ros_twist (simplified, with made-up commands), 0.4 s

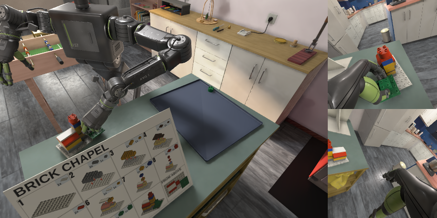R 379 -130 227, 0 0 -100, 100 0 0, 96, tips 15 -12 123, 21 106 124, 4 106 125, -13 107 122, -28 104 102. L 447 189 59, -12 -31 -94, -91 41 -2, 27, tips 15 -25 124, 24 -66 125, 6 -67 125, -10 -43 56, -22 -42 51. Base. Camera 859 588 626, -71 -16 -69, -22 98 1

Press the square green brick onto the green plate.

right_twist: {linear: {x: 0.000, y: 0.000, z: 0.000}, angular: {x: 0.00, y: 0.00, z: 0.00}}
right_gripper: {position: 0.096}
right_thumb: {thumb_x: 0.000, thumb_y: 0.000, thumb_z: 0.000}
right_index: {index_x: 0.000, index_y: 0.000, index_z: 0.000}
right_middle: {middle_x: 0.000, middle_y: 0.000, middle_z: 0.000}
right_ring: {ring_x: 0.000, ring_y: 0.000, ring_z: 0.000}
right_little: {little_x: 0.000, little_y: 0.000, little_z: 0.000}
left_twist: {linear: {x: 0.000, y: 0.000, z: -0.032}, angular: {x: 0.00, y: 0.00, z: 0.00}}
left_gripper: {position: 0.011}
left_thumb: {thumb_x: 0.007, thumb_y: -0.049, thumb_z: -0.024}
left_index: {index_x: -0.003, index_y: 0.027, index_z: -0.009}
left_middle: {middle_x: -0.001, middle_y: 0.025, middle_z: -0.010}
left_ring: {ring_x: 0.000, ring_y: 0.000, ring_z: 0.003}
left_little: {little_x: 0.001, little_y: 0.002, little_z: 0.003}
cmd_vel: {linear: {x: 0.000, y: 0.000}, angular: {z: 0.000}}
